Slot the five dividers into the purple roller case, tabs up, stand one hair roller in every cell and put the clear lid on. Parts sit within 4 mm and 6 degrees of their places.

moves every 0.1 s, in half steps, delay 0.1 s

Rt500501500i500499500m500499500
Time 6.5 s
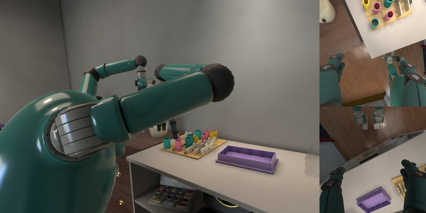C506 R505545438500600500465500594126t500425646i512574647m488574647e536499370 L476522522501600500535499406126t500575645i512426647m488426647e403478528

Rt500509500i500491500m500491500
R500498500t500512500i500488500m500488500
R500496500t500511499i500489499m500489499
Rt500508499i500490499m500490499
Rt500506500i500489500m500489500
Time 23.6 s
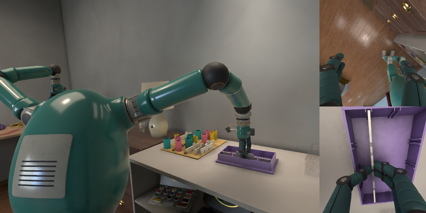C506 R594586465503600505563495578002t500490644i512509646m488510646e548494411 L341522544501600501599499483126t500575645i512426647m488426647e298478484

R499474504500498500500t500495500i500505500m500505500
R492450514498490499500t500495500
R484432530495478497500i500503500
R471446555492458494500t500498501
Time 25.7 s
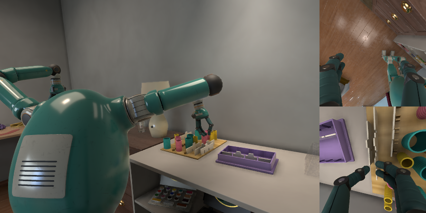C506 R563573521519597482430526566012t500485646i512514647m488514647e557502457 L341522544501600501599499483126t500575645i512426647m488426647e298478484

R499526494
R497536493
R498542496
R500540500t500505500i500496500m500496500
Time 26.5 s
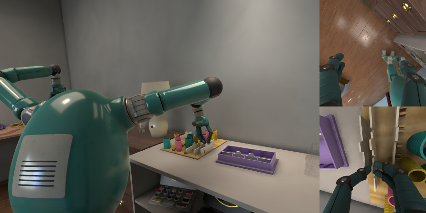C506 R563584519519597482430526566003t500490646i512510647m488510647e558505458 L341522544501600501599499483126t500575645i512426647m488426647e298478484

R500502500t500503499i500498499m500498499
R500502500t500506497i500497498m500497498
Ri500498498m500498498
Rt500507497i500497499m500496499
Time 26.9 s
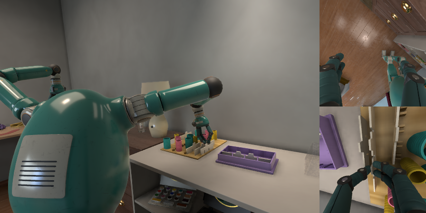C506 R563584519519597482430526566001t500491646i512508647m488508647e558505458 L341522544501600501599499483126t500575645i512426647m488426647e298478484

Ri500496499
R500496500
R500490500
R500482500t500504499i500494498
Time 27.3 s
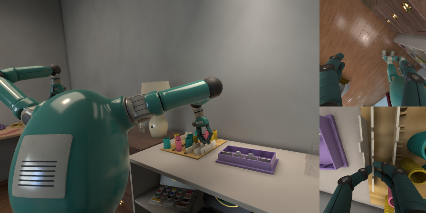C506 R563584519519597482430526566000t500492645i512509647m488508647e558504458 L341522544501600501599499483126t500575645i512426647m488426647e298478484

R500478500
R500480500
R499486502
hold
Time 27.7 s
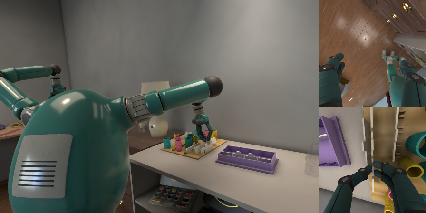C506 R563580519519597483430526566000t500491646i512508647m488508647e558503457 L341522544501600501599499483126t500575645i512426647m488426647e298478484

R500498500
hold
hold
R500490500t500511495i500491496m500491496
R500478500t500519490i500484493m500485493
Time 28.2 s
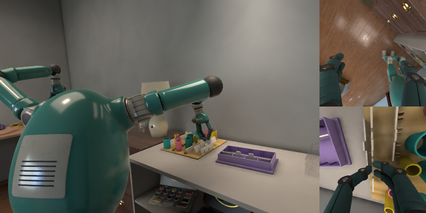C506 R563579519519597482430526566000t500491646i512508647m488508647e558503457 L341522544501600501599499483126t500575645i512426647m488426647e298478484

R500460500t500525485i500479489m500480489
R502452497500504500500
R514462483503514500500t500519489i500483491m500484492
R529480466504528498500t500517491i500484492m500486493
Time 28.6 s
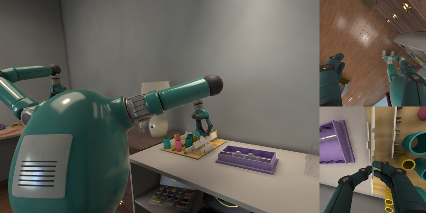C506 R563571519519597483431525568000t500493645i512508647m488507646e557501454 L341522544501600501599499483126t500575645i512426647m488426647e298478484

R546494445507546497500
R561498431511560495500
R568500421512566496500
R570500418512568496500
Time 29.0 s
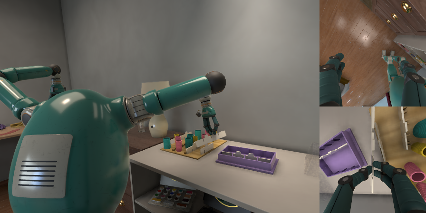C506 R574570507514597482461522589000t500493645i512508647m488507646e557498441 L341522544501600501599499483126t500575645i512426647m488426647e298478484

R572500416514570498500e490488431
R572498416516570499500
R570500418516568502500
R569500416516566502500
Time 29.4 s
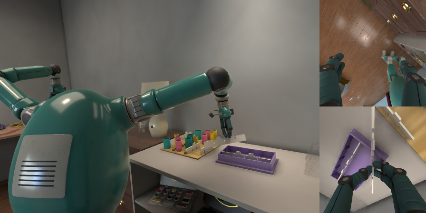C506 R589570489507599488511512599000t500493645i512508647m488507646e554495428 L341522544501600501599499483126t500575645i512426647m488426647e298478484

R567502420518564503500
R563506425518560503500
R550510443513546502500
R532512461509530501500
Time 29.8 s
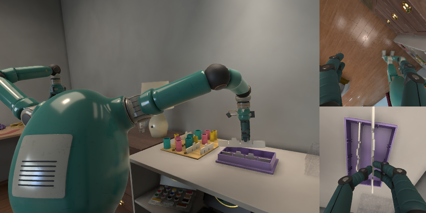C506 R603571473501600498554501584000t500493645i512508647m488507646e552494421 L341522544501600501599499483126t500575645i512426647m488426647e298478484

R515510482504516501500
hold
hold
R499502502
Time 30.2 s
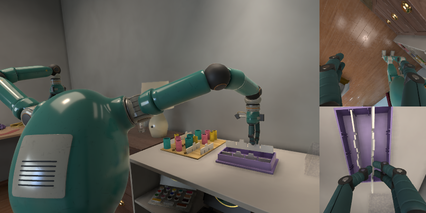C506 R606572469500600501563499578000t500493645i512508647m488507646e552494420 L341522544501600501599499483126t500575645i512426647m488426647e298478484

hold
R500500500
hold
R500500500504498501500
R500504500508494499500
